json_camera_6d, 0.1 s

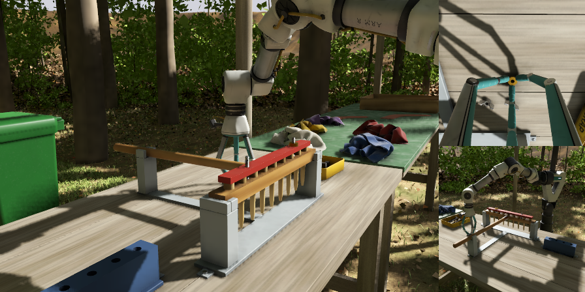R 50 107 1166, 1 98 21, 90 -10 43, 17, tips 0 -13 199, 14 8 199, -13 7 199. Base. Camera 369, -1 -98 -21
{"arm": {"position": [0.050, 0.107, 1.166], "rotation": [-0.438, -0.184, 0.880, 0.899, -0.105, 0.426], "gripper": 0.017, "thumb": [0.000, -0.013, 0.199], "index": [0.014, 0.008, 0.199], "middle": [-0.013, 0.007, 0.199]}, "base": [0.000, 0.000, 0.000]}

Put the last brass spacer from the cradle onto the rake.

{"arm": {"position": [0.049, 0.070, 1.139], "rotation": [-0.439, -0.184, 0.879, 0.898, -0.104, 0.427], "gripper": 0.002, "thumb": [0.000, -0.007, 0.198], "index": [0.005, 0.002, 0.196], "middle": [-0.005, 0.003, 0.197]}, "base": [0.000, 0.000, 0.000]}
